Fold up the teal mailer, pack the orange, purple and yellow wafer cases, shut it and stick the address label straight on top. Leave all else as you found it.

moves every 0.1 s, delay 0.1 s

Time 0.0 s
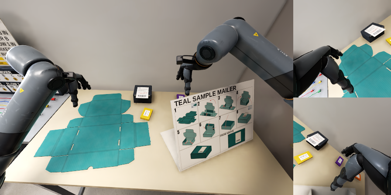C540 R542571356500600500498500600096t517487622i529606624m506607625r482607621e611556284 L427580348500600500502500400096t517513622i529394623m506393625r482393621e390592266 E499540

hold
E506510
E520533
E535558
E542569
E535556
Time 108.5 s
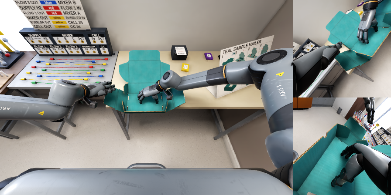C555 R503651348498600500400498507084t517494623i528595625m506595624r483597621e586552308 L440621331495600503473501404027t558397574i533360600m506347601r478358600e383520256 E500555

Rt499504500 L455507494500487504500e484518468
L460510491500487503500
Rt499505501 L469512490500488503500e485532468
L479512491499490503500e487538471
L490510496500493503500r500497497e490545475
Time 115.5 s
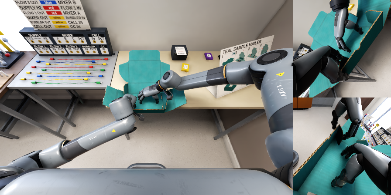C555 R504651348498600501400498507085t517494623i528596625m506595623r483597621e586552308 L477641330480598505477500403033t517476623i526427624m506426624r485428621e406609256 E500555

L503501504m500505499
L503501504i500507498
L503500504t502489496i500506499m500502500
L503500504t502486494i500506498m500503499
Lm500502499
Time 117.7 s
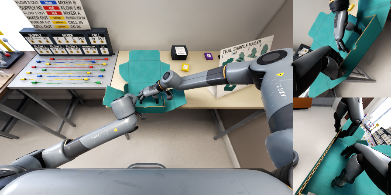C555 R504651348498600501400498507085t517494623i528596625m506595624r483597621e586553308 L478641331480598505477500403006t516464622i525439624m506444622r487443621e408610257 E500555

L497503508t500497499i500499500m500499500r500499500
L497503508t500499499i500497500m500496500r500497500
L496503509t500507500i501490500m500489501r499491500
L495503509t499503500i501494500m500494502r499493500
L495503509t499508500i501490500m500491502r499491500
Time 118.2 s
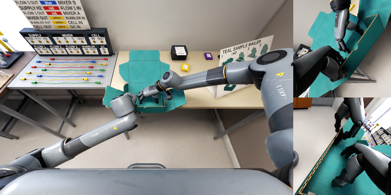C555 R503651348498600501400498507085t517494623i528596625m506595624r483597621e585552308 L477641333480598505477500403022t517472623i526431624m506437622r486436621e407610258 E500555

R503516498 L495502508t499506500
L495502507t499511500i501488500m500490501r499491500
L497502507t500506500i500499500m500496500r500497500
L498502507t500510500i500497500m500492500r499493500
L499501507t500504500m500495500r500496500
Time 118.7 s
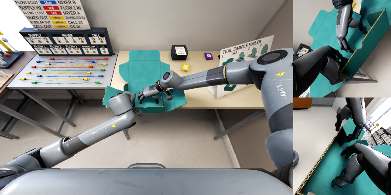C555 R503651348498600501400498507085t517494623i528596625m506595623r483597621e586552308 L475641335480598505477500403046t517486623i526421625m506426624r485425621e406609258 E500555

L499502506t500508500i501494500m500491500r499491500
L499502506t500501500i500497500m500496500r500496500
L499502506t500505500i501493500m500493500r499493500
L500502506t500501500i500497500m500497500r500497500
L500502506t500505500i501493500m500493500r499493500
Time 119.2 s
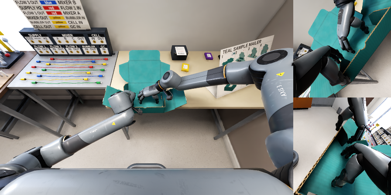C555 R503651348498600501400498507085t517494623i528596625m506595623r483597621e586552308 L474641337480598505477500403063t517494623i527414625m506416624r484416621e406609259 E500555

L499502507t500502500i500497500m500497500r500497500
L499502507t500506500i501493500m500493500r499493500
L500501506t499503500i500498500m500497500r500497500
L500501502t499504500i500497500m500495500r500495500
L500501498
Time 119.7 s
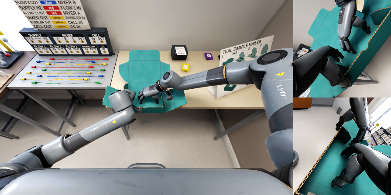C555 R503651348498600501400498507085t517494623i528596625m506595623r483597621e586552308 L474641339480598505477500403076t517501623i528408625m506409624r483409621e407608260 E500555

L500500496t500501500
L500497495t500496500i500502500m500502500r500502500
L497483494t500492501i500504500
L493468494t500497500i500502500r500501500
L486465496499504498500t500497500i500501500r500503500e484489498
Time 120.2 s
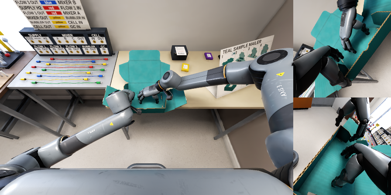C555 R503651348498600501400498507085t517494623i528596625m506595623r483597621e586552308 L473636335480598505477500403072t517497624i528410625m506409624r483409621e406608258 E500555

L480471500500507496500t500489500i500506500m500503500r500505500e475484491
L474482505500510494500t500498500i500502500m500502500r500501500
L470490508500513492500t500496500i500505500m500505500r500504500
L469494509501514491500m500505500r500504500
L469495509501514491500t500492500i500504500m500502500r501506500
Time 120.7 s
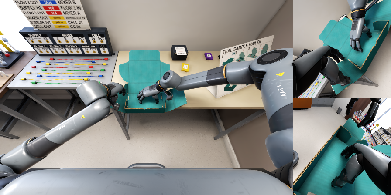C555 R503651348498600501400498507085t517494623i528596625m506595623r483597621e586552308 L461623335492599509460504408062t517492624i527414625m506413624r484413621e393599251 E500555

L469496510502514492500t501480498i499510499m500504499
L470497510502514492500t500497500i500504500m500504500r500503500
L471498510502514492500t500502500i500503500m500505500r500504500
L472499510502514493500t499504501i500502501m500504501r500505500
L472501510503514494500i500503500m500505500r500505500
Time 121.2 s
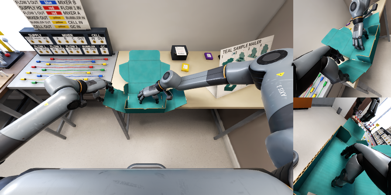C555 R503651348498600501400498507085t517494623i528596625m506595623r483597621e586552308 L445620339509599513438516423047t517484623i526421625m506419624r484420621e380584239 E500555

L472501510504514494500t500495500i500503500m500501500r500505500
L473502509504514494500t501483497i499509498m500505499r500504500
L473502509504514494500t500496500i500505500m500504500r500505500
L473502509504515494500t500499500i500503500m500504500
L476502509504514495500i500500501m500504501
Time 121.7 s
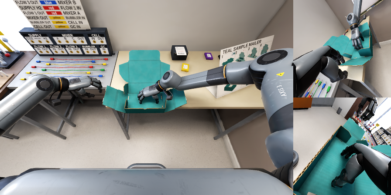C555 R503651348498600501400498507085t517494623i528596625m506595623r483597621e586552308 L429620343526595517421530446032t517476623i526429624m506426624r485428621e378579238 E500555

L486502507502509497500t500495499i500502500m500501500
Lt501488498i500506499m500502499
L500502502500501500500t500502500i500499500m500502500
Li500498500
hold
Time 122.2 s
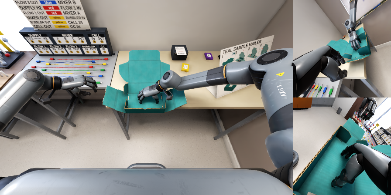C555 R503651348498600501400498507085t517494623i528596625m506595623r483597621e586552308 L425620344530594517418534454028t517474623i526430624m506429625r485429621e379582240 E500555

L500502504499500500500t500502501r500501500
R504511498 L500505505500502499500t500496500i500502500
R503506498 L499508506500505498500t500499500i500501500m500502500r500502500
R502502499 L499510506500507497500t500497500i500501500
R502495499t500505501i500497500m500498501r500497500 L499509505501507497500t501492498i500504499m500504499r500502500
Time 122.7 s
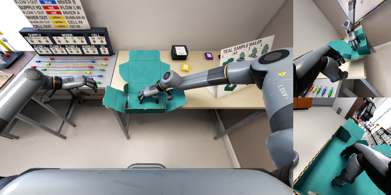C555 R504650347498600500400498507084t517496623i528596625m506596624r483597621e586552306 L425623345534593515416537459027t517475623i526431624m506431625r485430621e381584242 E500555

R503483500500499500500t500511501i500494500m500496500 L498508504501507497500t500499500i500499500m500501500
R503471501t500519502i499490501m500494500r501494500 L498508503501507497500t500496499i500502500m500502500r500502500
R503467501500499499500t501530499i499483500m500490500 L498509503501506497500t499503501i500499501m500500501
R504468502499499498500t500499499i500499499m500496500r500496500 L499509503501506497500t500499500m500501500r500502500
R505469504t500496499i500501499m500497500r500496500 L499510504501507497500t501492498i500505499m500503499
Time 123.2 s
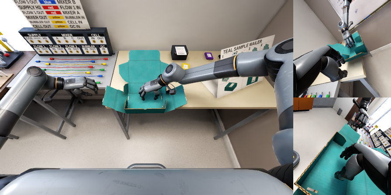C555 R505638347499600500400499505048t517520624i527582626m506588625r483591621e588543306 L424627347540591513414542469022t517471623i525432625m506433625r486433621e383588248 E500555

R508472507499499499500t499490499i500502499m500496500r501493500 L500512504501506497500t500501501i500501500m500501500
R516479512498498499500t500496500i500499500m500497500r500495500 L501515503501505497500t500498500i500502500m500502500r500501500
R524486519498498499500t500501500i500498500r500498500 L502517502501504497500t499505501m500500501
R529492524498498500500r500497500 L503517502501503497500
R532496527497497500500t500509500i500495500m500498500r501494500 L504518501m500499500
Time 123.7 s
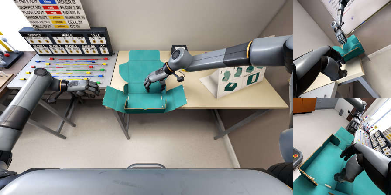C555 R514626354501600498400501503057t517511624i527584625m506584625r484585621e591535303 L425634348547588510415548479019t517470623i525435624m506435625r486434621e388592254 E500555

R534498527497497500500t500503500m500495500r500495500 L506516501501500499500
R531499526498497500500t500504500i500495500m500495500r500495500 L508513500501500498500
R522507518t500502500i500495500m500495500r500496500 L511508499500501498500
R511516509499499500500t500503500i500495500m500495500r500495500 L512503500500501499500
R504524502t500504500i500495500m500495500r500496500 L512501500500501499500
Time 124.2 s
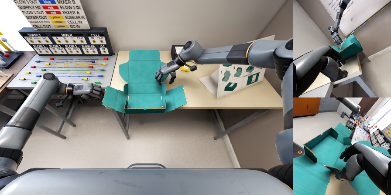C555 R529629366500600494400500498043t517517624i526576625m506578625r485576621e590542305 L430641348550586510416551481021t517472623i525435624m506434625r486434621e392596256 E500555

R500526499t500504500i500495500m500495500r500495500 L512501500500501499500e501500502
R498526498t500504500i500496500m500495500 L512500501501501499500
R498525498t500505499m500498500r500495500 L511500500501501499500
R496516499t501516496i499491498m500495498 L508500500500501499500
R495505500t500503500i500496500m500496500r500496500
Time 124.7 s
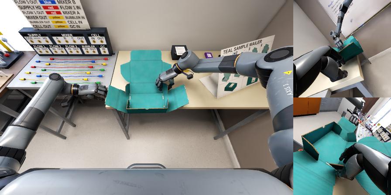C555 R529641365500600493400500498031t517523623i526571625m506572625r485570621e588550306 L436641348552585510417553483021t517472623i525435624m506434625r486434621e393597257 E500555

R494500500t499501501i500497501m500496501r500496500 L500500500
R495499499t499498502i500500501m500497501
Rt500504499i500497499m500499499
R499500500t501513497i499493498m500498499r500496500
Rt500501500i500500501m500499500r500500501
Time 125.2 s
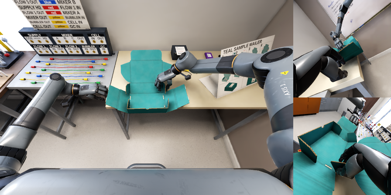C555 R526641365501600494400500498020t517529623i525564624m506567624r486566621e587551306 L436641349552585510417553483021t517472623i525435624m506434625r486434621e393597257 E500555

R500500500t500496501i500498501m500497501r500496500
Ri500498501m500496501r500495500
Ri499494499m500495500r501494500
Ri499494500m500494500r500495500
Ri500495500m500494500r501494500
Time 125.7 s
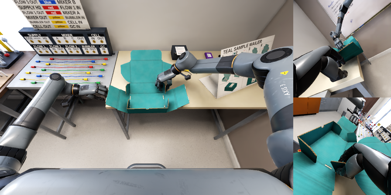C555 R526641365500600494400500498016t517527624i525558625m506561625r486558621e586551306 L436641349552585510417553483021t517472623i525435624m506434625r486434621e393597257 E500555

Ri500495500m500495500r501494500
Ri499494500m500494500r500495500
Rm500494500
Rt501510498i500495498m500497499
Rt500504500i500499499m500498499
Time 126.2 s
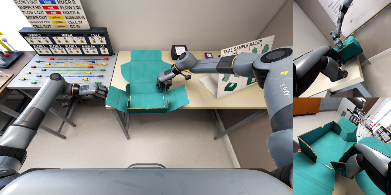C555 R526641365500600494400500498008t517527624i524552625m506552625r487552621e586551306 L436641349552585510417553483021t517472623i525435624m506434625r486434621e393597257 E500555

Rt500503500m500499500
Rt501511497i499493498m500496499r500496500
Rt502524491i499485494m500493497
Rt504532485i498481491m500491495
Ri498481490
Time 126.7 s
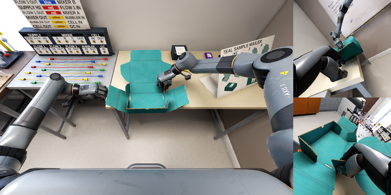C555 R526641365500600493400500498000t517535622i524549624m506549624r487549622e586551306 L436641349552585510417553483021t517472623i525435624m506434625r486434621e393597257 E500555

Rt504531486i498479490m500490495r501493497
hold
hold
Rt505532485m500492495r500496498
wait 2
R500499498 L500499498
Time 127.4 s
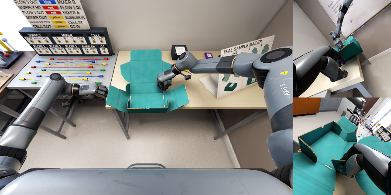C555 R526641365500600493400500498000t517535623i524548624m506548624r487547621e586551306 L436641349552585510417553483021t517472623i525435624m506434625r486434621e393597257 E500555

R500498497 L500498497
hold
hold
hold
R501501497507502498500 L503498499500500499500t500502500i500498500m500498500r500498500
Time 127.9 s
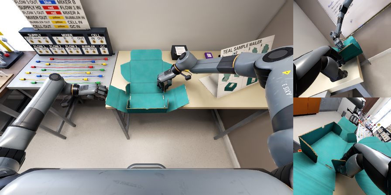C555 R526641365500600494400500498000t517535623i524548624m506548624r487547621e587550306 L436640348552585510417553483021t517472623i525435624m506434625r486434621e393597256 E500555

R502502494513503497500 L505496499501500498500t500503500i500496500m500497500r500496500
R503501492516504497500 L507495498501500498500t500504500m500497500
R502502492516504497500 L507494498501500498500i500497500m500498500
R501502493515504497500 L507494499501501498500t500503500i500497500m500497500r500497500
R501503493515504498500 L506495500500501498500m500497500
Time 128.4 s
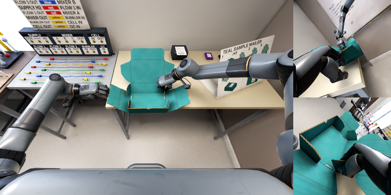C555 R527642362507598520400506506000t517535623i524548624m506548624r487547621e596544301 L439638347555583511419556484030t516476623i526430624m506431625r485430621e393598255 E500555

R501504493516503498500 L506495500500502498500t500504500i500496500m500496500r500496500
R500505492516503499500 L507494500501502498500i500498500
R500506491516503499500 L507493501501502498500t500505500i500496500m500496500r500496500
R500507490516503499500 L507493501500502498500t500503500i500498500r500498500
R499507491516503500500 L506494500500502498500t500504500i500496500m500496500r500496500
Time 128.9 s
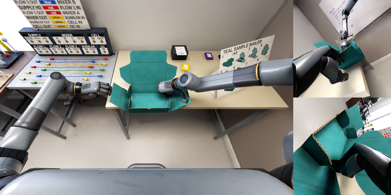C555 R527644359510589545401505513000t517535623i524548624m506548623r487547621e601543297 L442635348558581510420559487039t516481623i526426625m506426625r485425621e394598256 E500555

R498508492515503500500 L507494500500502498500r500498500
R497506494511505499500 L514494502500504497500t500504500i500496500m500496500r500496500
R497505496506506499500 L521495503500506497500t500502500i500498500r500498500
R497505499503506499500 L524496504501507497500t500504500i500496500m500495500r500495500
R497505500503507499500 L523496503501506497500m500495500
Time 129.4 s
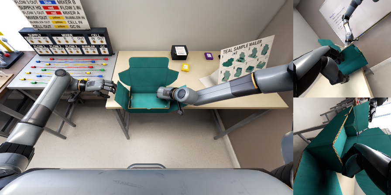C555 R526646357516577561403502522000t517535623i524548624m506548623r487547621e601545298 L450632348562578505422562493048t516485623i526421625m506421625r485421621e396599260 E500555

R498506499504506500500 L515497502500504498500
R498507498505504500500i498479489m500494497r500499499e499514501 Lm500495500
R499507497503502500500 Le498498501
Lm500495500
R499506498
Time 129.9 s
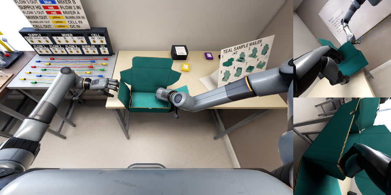C555 R526646357521572566405500531000t517534623i524548624m506547623r488546620e599548299 L455630349565576502424565498053t516488623i527419625m506419624r484418621e399600264 E500555

hold
R499506499498501500500
R499505500494506499500
R500505502491512499500e490497508 L500500501
R501504504489515499500e490498507 L499500501e499499500
R502504504489515499500t506532484r500499500 L498500501
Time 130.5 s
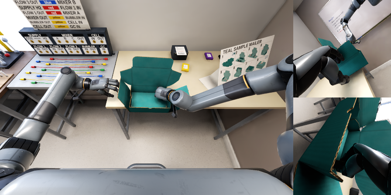C555 R526646358529577557409503542000t517534623i524548624m506547623r488546620e596546302 L455630349565576502424565498054t516488623i527419625m506416624r484418621e399599264 E500555

R503505503493509499500
hold
Lm500500501
hold
Lm500501500
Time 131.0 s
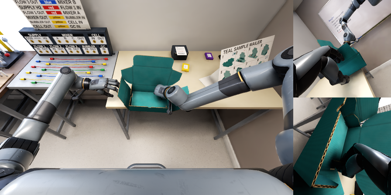C555 R526646358535580549414507550000t517534623i524548624m506547623r488546620e594544303 L454630349564577502424564497055t516488623i527419625m506415625r484418621e398599264 E500555

Lm500501500
L501501501m500502500
hold
hold
hold
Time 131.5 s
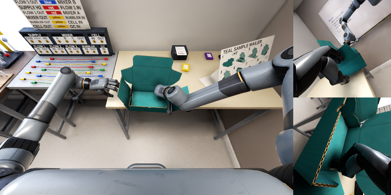C555 R527646358535580549414507550000t517534623i524548624m506547623r487546620e594544303 L454631349564577502424564497053t516488623i527419625m506418625r484418621e399599264 E500555

R503502501494502501500
R503498503491502501500
R501498502493501501500
R500500501496500501500 Lm500499499
hold
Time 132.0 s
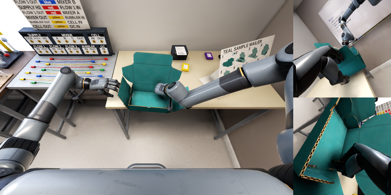C555 R527645358536584542415511551000t517534623i524548624m506547623r487547621e593541303 L454631349564577502423564497053t516488623i527419625m506419625r484418621e398599264 E500555

hold
L505500510500504500500
L510500519500508500500t501501500i500499500m500499500
L514500520500509500500
L515501514500507501500i500499500m500498500r500499500
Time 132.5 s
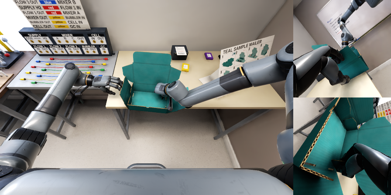C555 R527645358535584541414511551000t517534623i524548624m506548623r487547621e593540303 L457630354565576497424565503054t517488623i527418625m506418624r484418621e402598271 E500555

R501502500t506532484i498478488r500499500 L514501505i500499500
R501503499501500500500 L512501498500501500500m500498501
R502505497506500500500
R503508494512499500500 L502500500
R505509493515499500500
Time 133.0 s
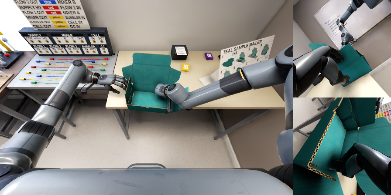C555 R527646358535581547414508551000t517534623i524548624m506548624r487547621e594542303 L463631355564576494424565507056t517489623i527417625m506416625r484417621e407598277 E500555

R506510493514499500500 L501500500
R504508496508499501500r500497498
hold
R502506499500500500500
hold
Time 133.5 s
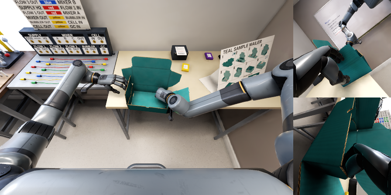C555 R528647356534572561413499550000t516534622i523547624m506549624r487550622e598551300 L463631355564576494424565507056t517489623i527417625m506416625r484417621e407598277 E500555

hold
Rt508532485i498480489m500492496r500494497 L509502504500501501500t500501500i500499500
L518504507499503501500
L522505505
L523507502m500500499
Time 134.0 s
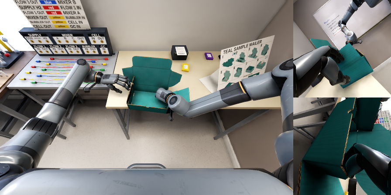C555 R528647356534572561413499550000t517534623i523547624m506548624r487549621e598551300 L468632357564577492424564508056t517489623i527419624m506417625r484417621e410598281 E500555

L524508499501501501500
L523508498501500503500m500501500
L521508498501500508500
L518508498501500513500t500499500i500500501r500501500e496497500
L512507499502500516500i500501500
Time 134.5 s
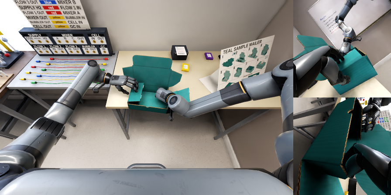C555 R528647356534572561413499550000t517534623i523547624m506548624r487549621e597551300 L478636356555583493417556510056t517490623i527417625m506418624r484417621e412599281 E500555

L507507499502500517500t500497501i500503500m500502501r500503500
L504506500502500518500t500496500i500501499m500501500r500505500
L504506500502500518500t500493500i500502500
L503507500503500519500m500501500
L502508501503500518500
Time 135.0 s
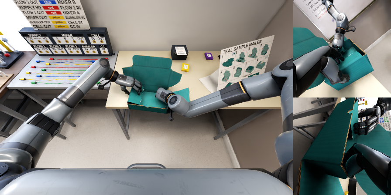C555 R528647356534572561413499550000t517534623i523547624m506548624r487549621e597551300 L480639356525597497404525511048t517484623i527420625m506418624r485422621e409595283 E500555

L501508501502500517500t500495500i500504500m500504500r500503500
L500508501501500515500r500504500
L500507501501500511500t500496500i500504500m500504500r500504500
L499507501501500508500t500496499i500504500m500504500r500501500
L498507500502501505500t500496499r500502500
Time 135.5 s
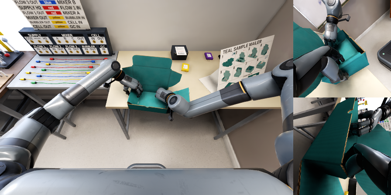C555 R528647356534572561413499550000t517534623i523547624m506548624r487549621e597551300 L479643356502600499401502512039t517479623i526424625m506423624r485426621e410592286 E500555

L497508500504501504500t500496500i500503500m500503500
L497509500506500502500t500497500i500503500m500503500
L497509501508500499500t500497500i500503500r500502500
L496508501509500498500t500497500i500504500m500503500
L496506501507500499500m500503500
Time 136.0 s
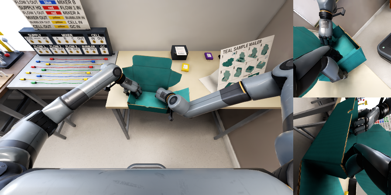C555 R528647356534572561413499550000t517534623i523547624m506548624r487549621e597551300 L477647356499599512401498512029t517473623i526428625m506427624r485428621e407594283 E500555

L499503501503500499500t500497499i500504499m500503500r500502500
Lt500496499i500504499m500503500
R500501501500500500500 Lt500495499i500505499m500503500
Lt500496499r500502499
Lt501495499i500505500m500503500
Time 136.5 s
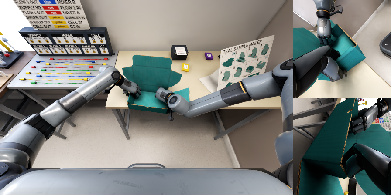C555 R528646356534572561413499550000t517534623i523547624m506548624r487549621e597551300 L477648356500599514401498512022t517469622i526431624m506431624r485430621e406594281 E500555

Lt501494498i500505499m500503499
L500500500t501492498i500506499m500503499
Lt501491498i500506499m500504499
Lt501491498i500506499
L500500500501500500500t501490497i499507498m500504499r500501500
